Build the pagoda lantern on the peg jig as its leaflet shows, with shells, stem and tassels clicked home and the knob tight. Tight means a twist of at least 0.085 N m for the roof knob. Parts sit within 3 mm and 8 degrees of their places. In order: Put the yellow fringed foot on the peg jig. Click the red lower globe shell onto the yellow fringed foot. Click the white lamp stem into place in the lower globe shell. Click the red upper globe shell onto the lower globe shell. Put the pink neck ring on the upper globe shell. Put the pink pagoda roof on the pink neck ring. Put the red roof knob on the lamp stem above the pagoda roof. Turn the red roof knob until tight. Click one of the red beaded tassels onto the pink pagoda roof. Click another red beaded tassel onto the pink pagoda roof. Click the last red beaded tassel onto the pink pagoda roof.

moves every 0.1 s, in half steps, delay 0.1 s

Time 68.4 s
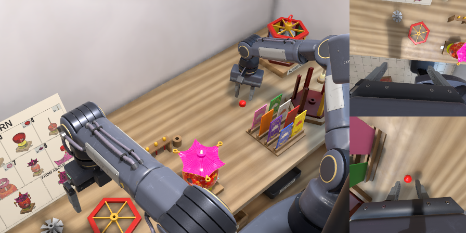C546 R561782540500600500406500535040e610692487 L455709386500600500577500564110e505642326

R502546500
R502534500
R502518498
hold
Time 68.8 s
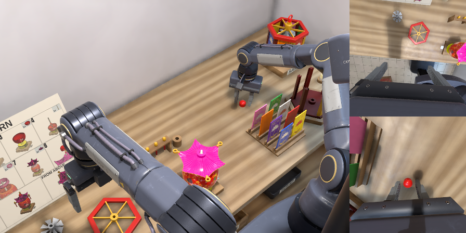C546 R561790540500600500406500534040e609697489 L455710386500600500577500564110e505642326

hold
R500498500500500500474
hold
R500498498
hold
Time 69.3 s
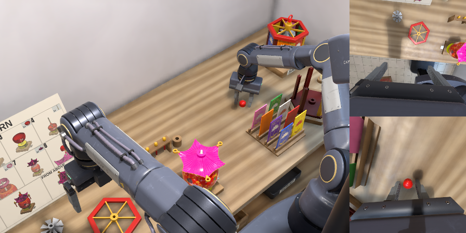C546 R561791540500600500406500534040e609697489 L455709386500600500577500564110e505642326

hold
hold
hold
hold
R497476492500496500500
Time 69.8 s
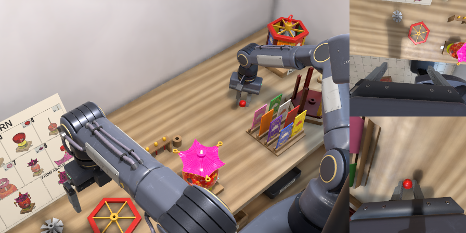C546 R561791540500600500406500534025e609697489 L455709386500600500577500564110e505642326

R492454483500492500500
R482440460500482500500
R473442435500474500500
R464442420500470500500
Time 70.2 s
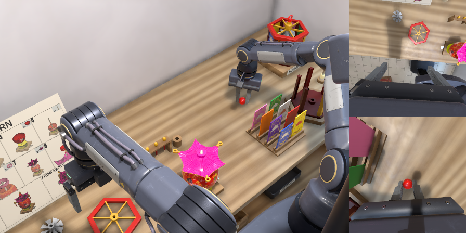C546 R559784536500600500404500528025e610691487 L455709386500600500577500564110e505642326

R461444415500468500500e502452476
R459444411500468500500e501456476
R459448411498468500500
R459448411498468500500
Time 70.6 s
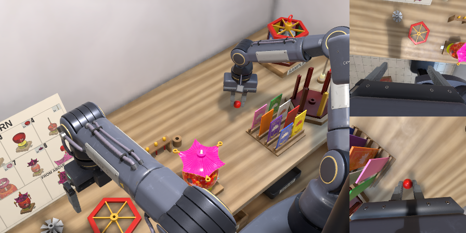C546 R551772519500600501400500506025e611680481 L455710385500600500577500564110e505642326

R459448409498466500500
R457448407500466500500
R457450407500466500500
R459452411500468500500
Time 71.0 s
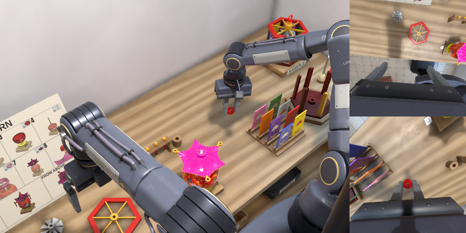C546 R543762501500600500402500482025e610671476 L455709386500600500577500564110e505642326

R461452411498468500500
R459450409498468500500
R459452409500468500500e477484488
R459452409500468500500
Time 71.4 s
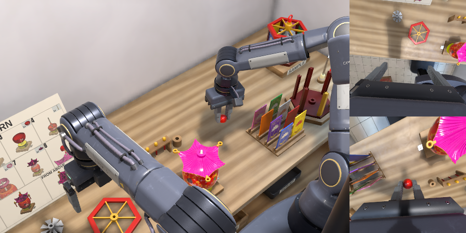C546 R534752482500600500409500459025e606665471 L455710385500600500577500564110e505642326

R459454409500466500500
R459456409498468500500
R457456407498468500500
R459460409500468500500
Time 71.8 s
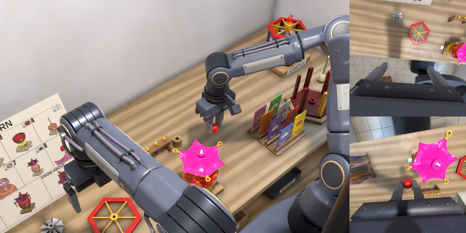C546 R525742464500600501421501439025e600662468 L454710385500600500577500564110e505642326

R462470418500470500500
R472488437500478500500
R484504462500486502500
R494508483
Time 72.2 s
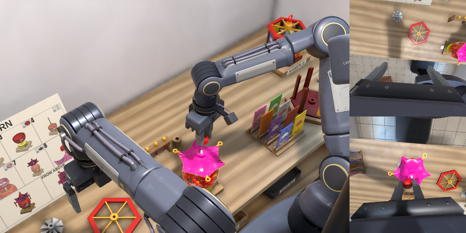C546 R517736447501600501435501424025e591661466 L454710385500600500577500564110e505642326

hold
R502500498
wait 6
R502500500
hold
hold
hold
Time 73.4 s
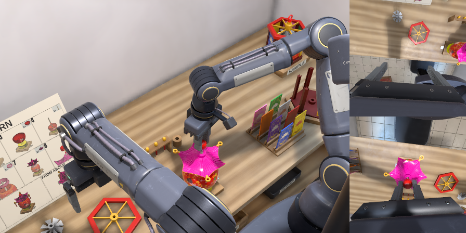C546 R516738445500600501437500422025e590662466 L454710385500600500577500564110e505642326

R504500500
R502504500498500498500
R502508500
R502510500
R502510500
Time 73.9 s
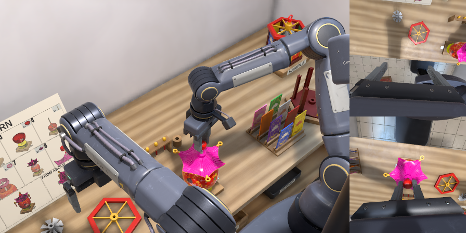C546 R516739445501600500437500422025e589662467 L454710385500600500577500564110e505642326

R502510500
R502510500
R502510500
R500510500
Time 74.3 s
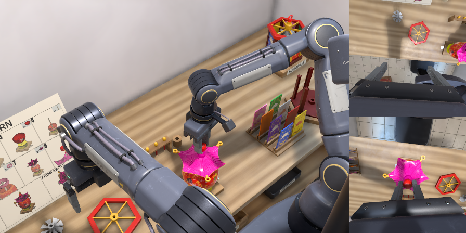C546 R516741445501600500437500422025e588663467 L454710385500600500577500564110e505642326

R500510498
R502510498
R502498498
hold
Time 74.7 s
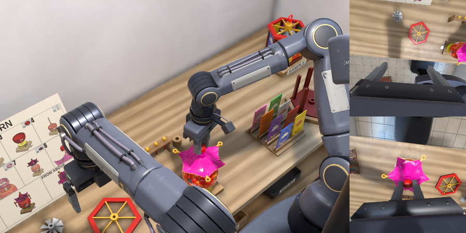C546 R516743445501600500437500422025e588664467 L454709385500600500577500564110e505642326

R502500500
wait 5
R502502498
R502504498
hold
R502506500
hold
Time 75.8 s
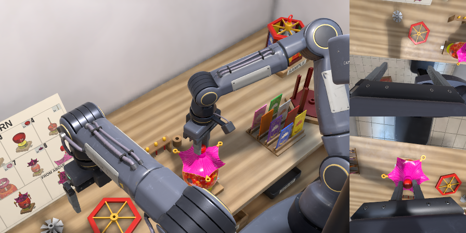C546 R516743445501600500437500422025e588664467 L454710385500600500577500564110e505642326

R504504498
R502498498
R500500498
R500504500
